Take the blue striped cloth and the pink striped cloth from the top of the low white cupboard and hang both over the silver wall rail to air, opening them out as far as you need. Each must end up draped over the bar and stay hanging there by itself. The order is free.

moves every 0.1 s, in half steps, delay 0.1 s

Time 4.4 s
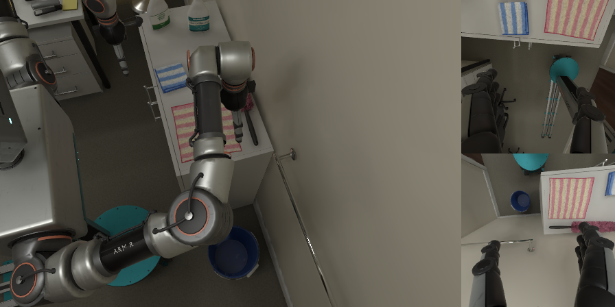C566 R503702371500600500470500595126t500425645i523574647m500574647r477574647e488656287 L412725440500600500530500405126t500576645i523426647m500426647r477426647e334649463

hold
Ri500503499r500503499
Ri500511495r500511495
Ri500517491r500517491
Ri500519489r500519489
Ri500514491r500514491
Ri500512491r500512491
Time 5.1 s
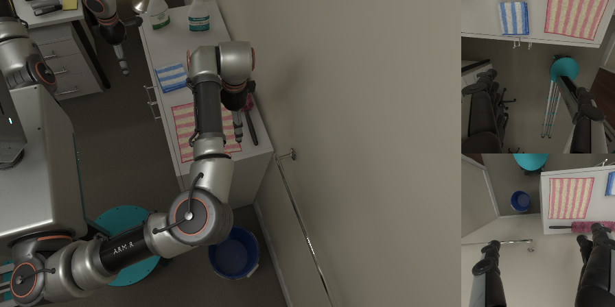C566 R503702371500600500470500595126t500425645i523591638m500574647r477591638e488656287 L412725440500600500530500405126t500576645i523426647m500426647r477426647e334649463

Ri500509493r500509493
hold
Rt500501500i500504497r500504497
R496510501500498500500t500506500m500494500
R489526504500494500500t500512500m500489500
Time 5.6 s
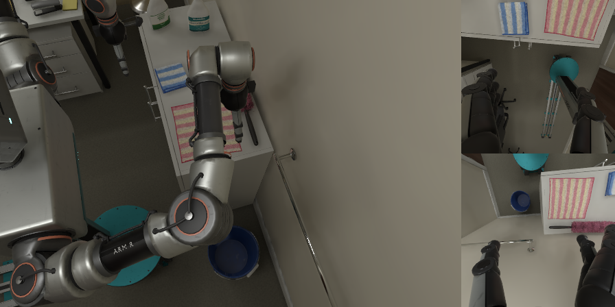C566 R503702371500600500470500595126t500425645i523602629m500574647r477602629e488656287 L412725440500600500530500405126t500576645i523426647m500426647r477426647e334649463

R480550508500488500500t500512500m500489500
R471574512500484500500t500510499m500490499
R464586515500480500500t500508499m500489499e511536505
R460590516500478500500t500506500m500489500
R460592516500480500500t500506500m500488500
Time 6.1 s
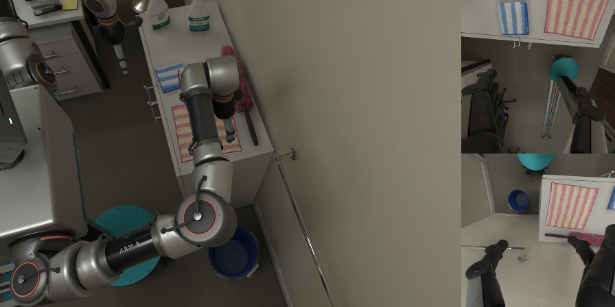C566 R496720374500600500457500590099t500440645i523603629m500556646r477603629e491663288 L412725440500600500530500405126t500576645i523426647m500426647r477426647e334649463

R460592514502480500500t500506500m500487500
R460592514502478500500t500507500m500488500e507548516
R462592514500478500500t500508500m500488500e502542519
R462592514500480500500t500509500m500488500
R460592516502480500500t500509500m500488500
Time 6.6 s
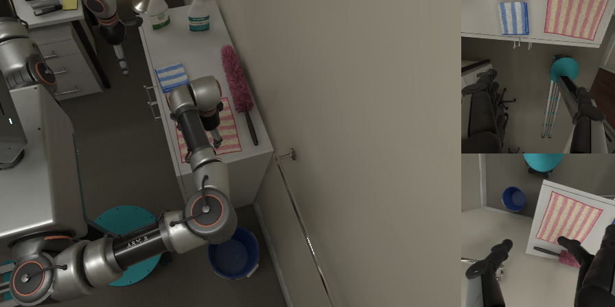C566 R485746377500600499439501579073t500448645i523603629m500539647r477603629e493676292 L412725440500600500530500405126t500576645i523426647m500426647r477426647e334649463

R460592516502478500500t500509500m500488500
R460592514500478500500t500509500m500489500
R460592514500480500500t500509500m500495500e492550527
R460592514502480500500t500511500m500496500e487546530
R460592514502478500500t500511500m500498500e485552530
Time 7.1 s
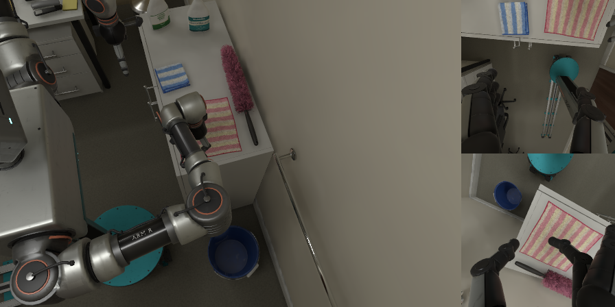C566 R474771382500600499425500566047t500460645i523603629m500525647r477603629e491691299 L412725440500600500530500405126t500576645i523426647m500426647r477426647e334649463

R462592514500478500500t500512500
R464584513500482500500t500506500
R469572512502484498500t500507498i500498502m500489497r500498502
R476554507502488498500t500503499i500500499m500499500r500500499
R487532505502492500500t500504499i500499500m500496499r500499500
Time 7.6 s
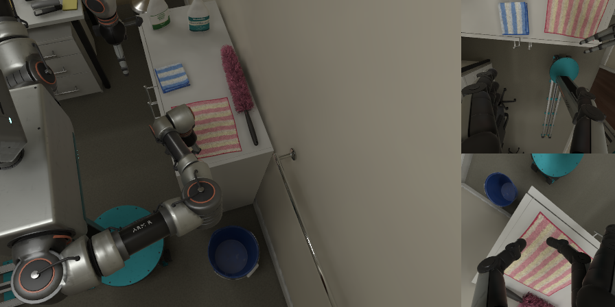C566 R464794385500600500414500551030t500472645i523602630m500519646r477602630e486705307 L412725440500600500530500405126t500576645i523426647m500426647r477426647e334649463

R496514501t500511497i500498502m500489496r500498502
R498504500t500501501i500502498m500504501r500502498
Rt500501501
Rm500509503
R500500500i500504496r500504496
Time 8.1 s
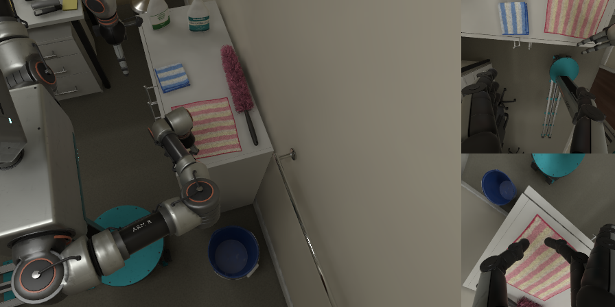C566 R463797386500600500413500549027t500476645i523599632m500520646r477599632e485708308 L412725440500600500530500405126t500576645i523426647m500426647r477426647e334649463

R498516500
R497542497
R496552499
R496544499e490522508
R498536500
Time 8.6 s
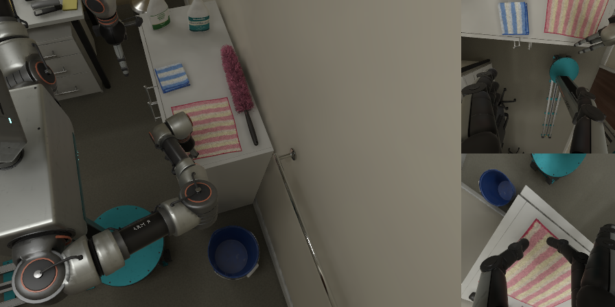C566 R462805385500600500413500549029t500476645i523600632m500522647r477600632e483713309 L412725440500600500530500405126t500576645i523426647m500426647r477426647e334649463

R498532500
R500522500
hold
R500508498m500501500
hold
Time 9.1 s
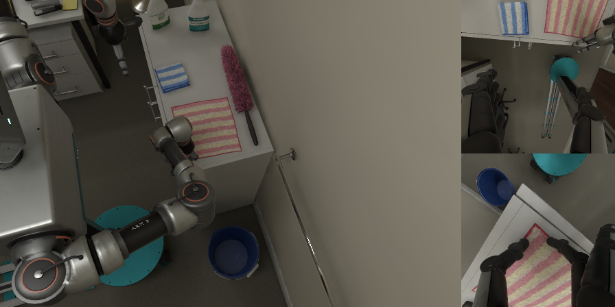C566 R462810385500600500413500549029t500476645i523600632m500522646r477600632e482716310 L412725440500600500530500405126t500576645i523426647m500426647r477426647e334649463

hold
R500506498
R500504498i500503497r500503497
Rt500504500m500496500
hold
Rt500504500
Rt500504500m500496500
Rt500504500
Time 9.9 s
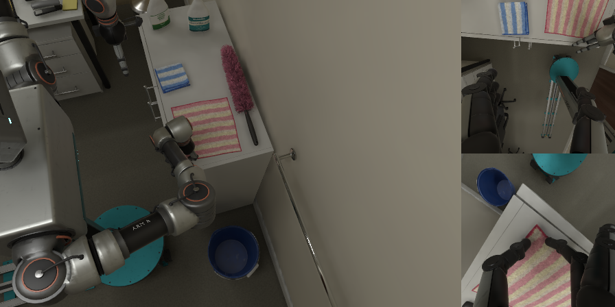C566 R462810385500600500413500549022t500479645i523599632m500519646r477599632e482716309 L412725440500600500530500405126t500576645i523426647m500426647r477426647e334649463

Rt500504501m500497501
Rt500504501m500497501
Rt500504500m500496500
R500504500t500505500m500496500
Rt500506500m500495500
hold
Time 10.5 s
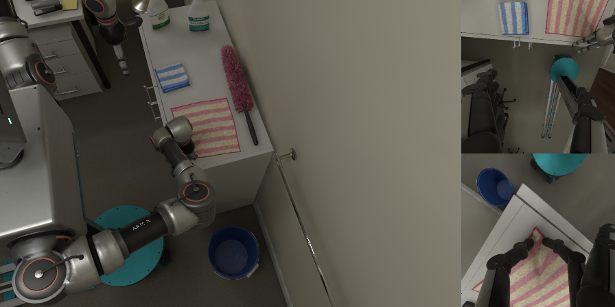C566 R462810385500600500413500549011t500485645i523599632m500514646r477599632e482716309 L412725440500600500530500405126t500576645i523426647m500426647r477426647e334649463

Rt500505500m500496500
Rt500505500m500496500
Rt500505500m500496500
Rt500505500m500496500
Rt500501500m500495500
Rt500508497i500503497m500490496r500503497
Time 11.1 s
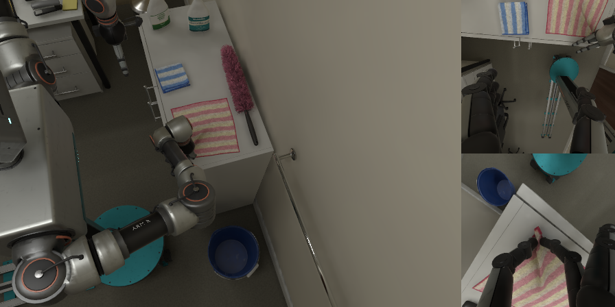C566 R462810385500600501413500549002t500491646i523599632m500510647r477599632e482716309 L412725440500600500530500405126t500576645i523426647m500426647r477426647e334649463

Rt500517492i500500499m500477488r500500499
Rt500525486i500497502m500466478r500497502
Rt500526485i500495504m500465477r500495504
Ri500496503r500496503
Ri500497502r500497502
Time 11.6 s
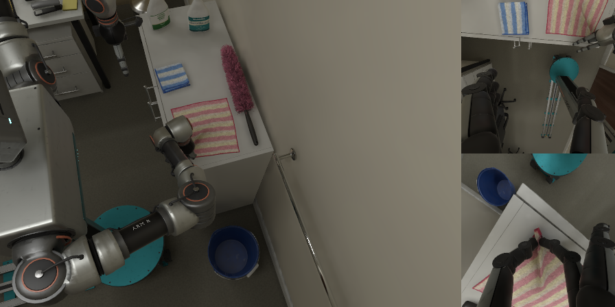C566 R462810385500600501413500549000t500491645i523592638m500508646r477592638e482716309 L412725440500600500530500405126t500576645i523426647m500426647r477426647e334649463

Ri500498501r500498501
hold
Ri500501499r500501499
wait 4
R500500498
R500480498
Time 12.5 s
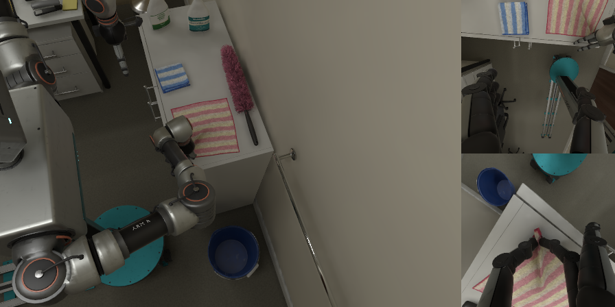C566 R462810385500600500413500549000t500491645i523584643m500508646r477584643e482716309 L412725440500600500530500405126t500576645i523426647m500426647r477426647e334649463

R500454500
R500436502500502498500
R499430504501504496500e513450499
R503416507502506492500
R506402511502508490500
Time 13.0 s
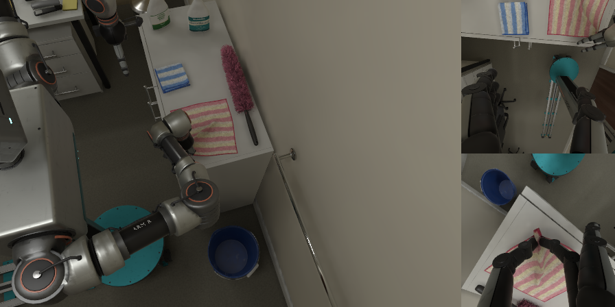C566 R462798386502600501414501550000t500491645i523584643m500508646r477584643e485708308 L412725440500600500530500405126t500576645i523426647m500426647r477426647e334649463

R507396514503510488500
R508396512503510486500
R509398506505510487500e502430498 Le502500500
R515398499505512487500
R523400489505512489500
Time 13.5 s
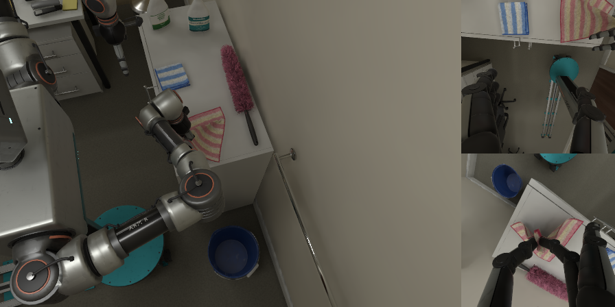C566 R464769388514599505419508558000t500491645i523584643m500508646r477584643e487690308 L412725440500600500530500405126t500576645i523426647m500426647r477426647e334649463

R530406476503510488500
R537412461503510486500
R544420450503510488500
R549430443502510490500e514444436
R553438436502508490500
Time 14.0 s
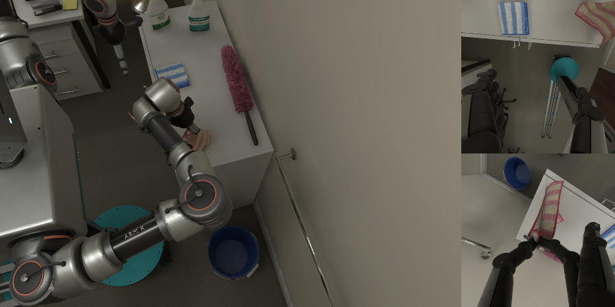C566 R473744380526596507427515566000t500491645i523584643m500508646r477584643e490674297 L412725440500600500530500405126t500576645i523426647m500426647r477426647e334650463

R554444430502508490500
R555450428502508490500
R557452427502508492500
R558452425502508492500
R558454425502508492500
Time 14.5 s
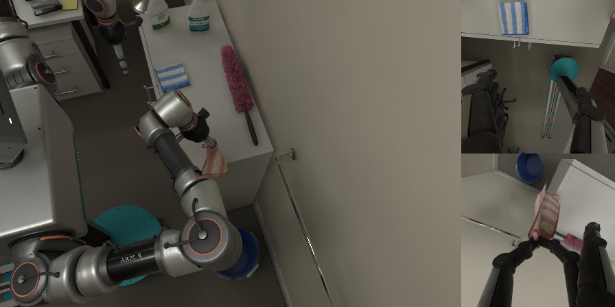C566 R489728361535593508433518572000t500491645i523584643m500508646r477584643e494663275 L412725440500600500530500405126t500576645i523426647m500426647r477426647e334650463

R558454425502508490500
R557456427502506490500e490478416
R557454427502506492500
R556454424502508492500
R555454426502508490500
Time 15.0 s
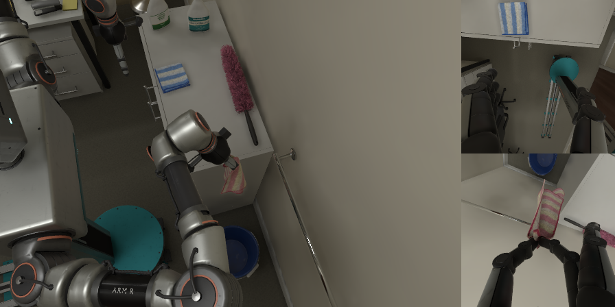C566 R505715340542590509440521577000t500491645i523584643m500508646r477584643e492658250 L412725440500600500530500405126t500576645i523426647m500426647r477426647e334650463

R557454427502508490500
R558454425502508492500
R558454425502508492500
R557454427502508490500e473496437
R557454427502508490500
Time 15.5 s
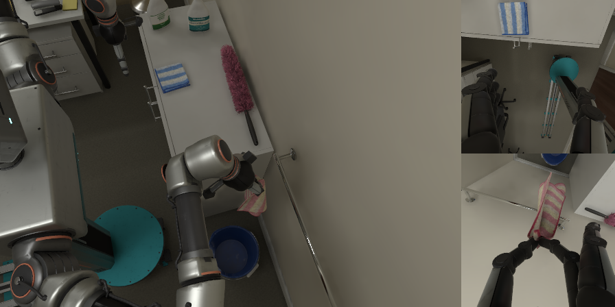C566 R521702320550586508447523581000t500491645i523584643m500508646r477584643e487659229 L412725440500600500530500405126t500576645i523426647m500426647r477426647e334650463

R556454424502508490500
R556454424502506490500
R557454427502506492500
R557454427504508493500
R555454428504508491500e477504464
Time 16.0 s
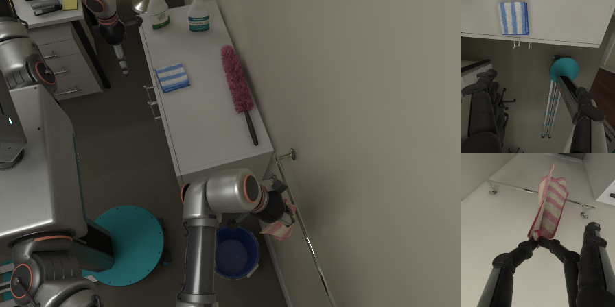C566 R537689299557582507454525585000t500491645i523584643m500508646r477584643e480660214 L412725440500600500530500405126t500576645i523426647m500426647r477426647e334650463

R548460439502506490500e479498473
R537470451502506492500
R524480466
R514488481
R508494492498502498500
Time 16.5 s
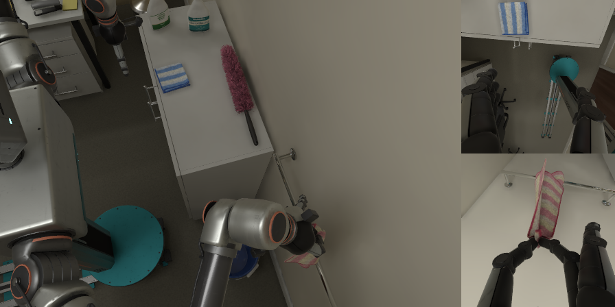C566 R549680283562578506460525588000t500491645i523584643m500508646r477584643e476661207 L412725440500600500530500405126t500576645i523426647m500426647r477426647e334650463

hold
hold
hold
hold
hold
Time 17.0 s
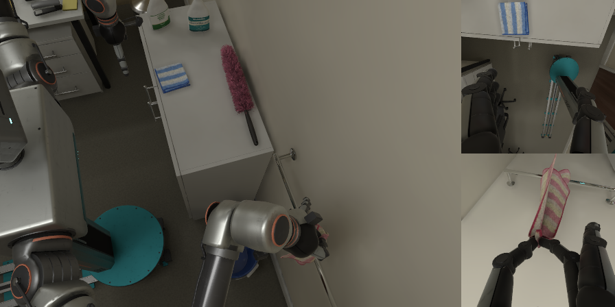C566 R550679282563578505461526588000t500491645i523584643m500508646r477584643e475661207 L412725440500600500530500405126t500576645i523426647m500426647r477426647e334650463

hold
hold
hold
hold
hold
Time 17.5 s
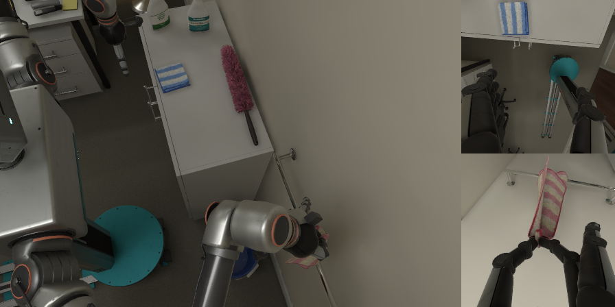C566 R550679282563578505461526588000t500491645i523584643m500508646r477584643e475661207 L412725440500600500530500405126t500576645i523426647m500426647r477426647e334650463

hold
hold
hold
hold
hold
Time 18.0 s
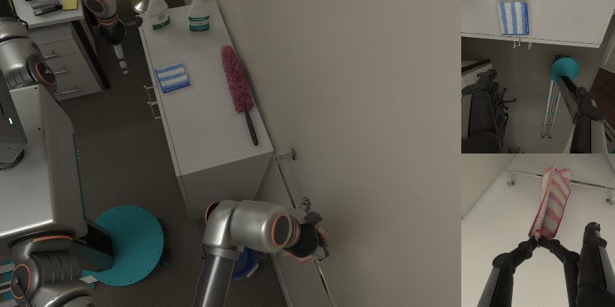C566 R550679282563578505461526588000t500491645i523584643m500508646r477584643e475661207 L412725440500600500530500405126t500576645i523426647m500426647r477426647e334650463

hold
hold
hold
hold
hold
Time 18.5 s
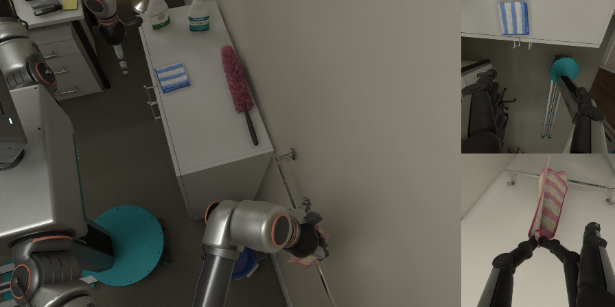C566 R550679282563578505461526588000t500491645i523584643m500508646r477584643e475661207 L412725440500600500530500405126t500576645i523426647m500426647r477426647e334650463

hold
hold
hold
hold
hold
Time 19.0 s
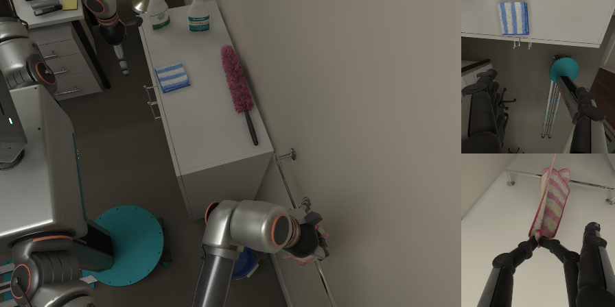C566 R550679282563578505461526588000t500491645i523584643m500508646r477584643e475661207 L412725440500600500530500405126t500576645i523426647m500426647r477426647e334650463

hold
hold
hold
hold
hold
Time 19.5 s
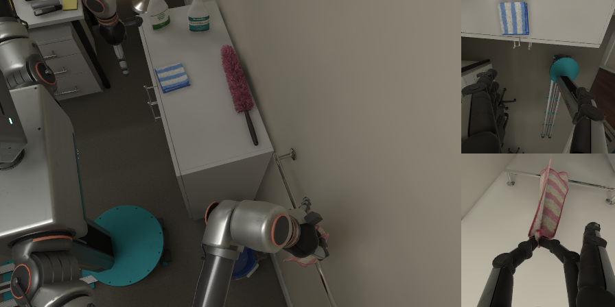C566 R550679282563578505461526588000t500491645i523584643m500508646r477584643e475661207 L412725440500600500530500405126t500576645i523426647m500426647r477426647e334650463

hold
hold
hold
hold
hold
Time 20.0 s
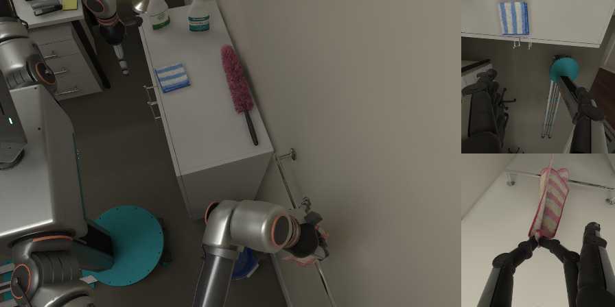C566 R550679282563578505461526588000t500491645i523584643m500508646r477584643e475661207 L412725440500600500530500405126t500576645i523426647m500426647r477426647e334650463

hold
hold
hold
hold
hold
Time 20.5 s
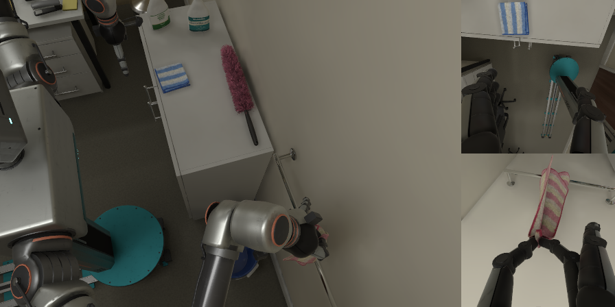C566 R550679282563578505461526588000t500491645i523584643m500508646r477584643e475661207 L412725440500600500530500405126t500576645i523426647m500426647r477426647e334650463

hold
hold
hold
hold
hold
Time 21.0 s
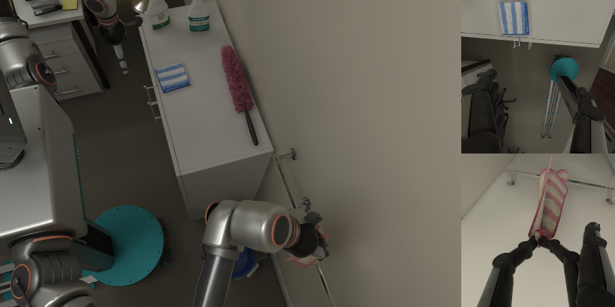C566 R550679282563578505461526588000t500491645i523584643m500508646r477584643e475661207 L412725440500600500530500405126t500576645i523426647m500426647r477426647e334650463

hold
hold
hold
hold
hold
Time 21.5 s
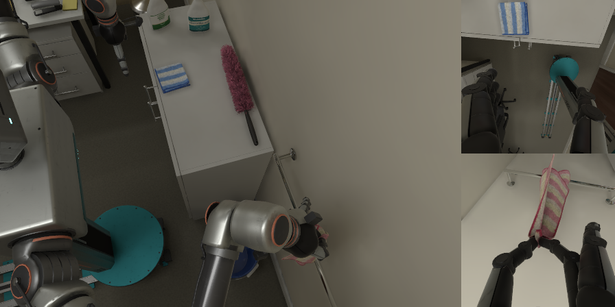C566 R550679282563578505461526588000t500491645i523584643m500508646r477584643e475661207 L412725440500600500530500405126t500576645i523426647m500426647r477426647e334650463

hold
hold
hold
hold
hold
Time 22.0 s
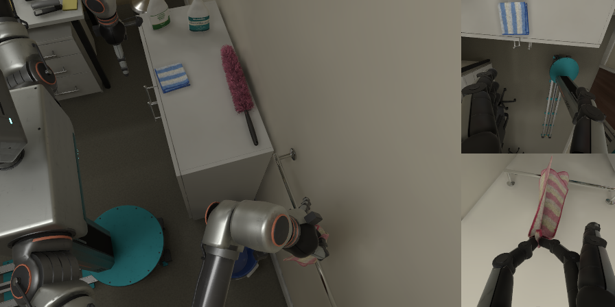C566 R550679282563578505461526588000t500491645i523584643m500508646r477584643e475661207 L412725440500600500530500405126t500576645i523426647m500426647r477426647e334650463

hold
hold
hold
hold
hold
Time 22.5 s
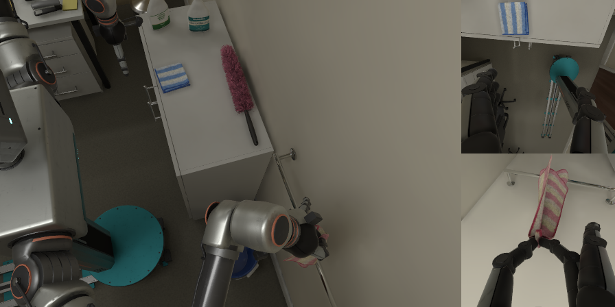C566 R550679282563578505461526588000t500491645i523584643m500508646r477584643e475661207 L412725440500600500530500405126t500576645i523426647m500426647r477426647e334650463

hold
hold
hold
hold
hold
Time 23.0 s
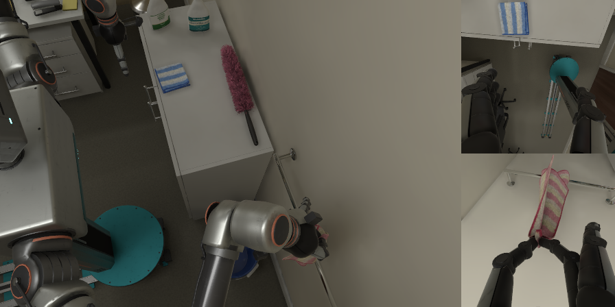C566 R550679282563578505461526588000t500491645i523584643m500508646r477584643e475661207 L412725440500600500530500405126t500576645i523426647m500426647r477426647e334650463

hold
hold
hold
hold
hold
